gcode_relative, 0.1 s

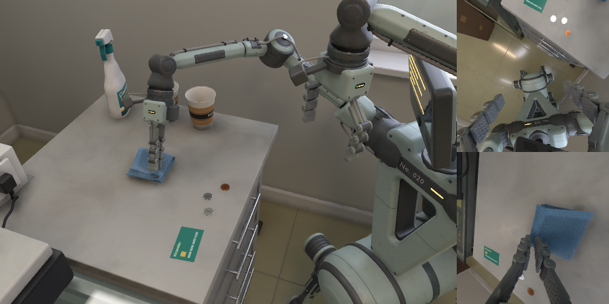R 676 -343 53, 29 34 -90, -58 -68 -44, 9. L 405 -42 256, 0 0 -100, 0 -100 0, 116. Camera 807 368 690, -33 -68 -65, -90 43 0

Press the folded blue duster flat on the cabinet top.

T1 G91 G1 X-0.4 Y0.5 Z-6.6 A0.0 B0.0 C0.0 S9.3
T2 G91 G1 X0.0 Y-0.1 Z0.0
